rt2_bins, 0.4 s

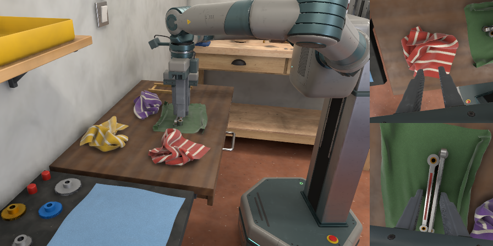R 600 75 834, 0 0 -100, 99 -14 0, 35. L 595 345 961, -1 0 -100, -22 -98 0, 30. Base. Camera 594 1177 1333, -1 -89 -45, -100 1 1

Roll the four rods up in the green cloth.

0 128 128 134 128 128 128 186 128 128 128 128 128 128 196 128 128 128
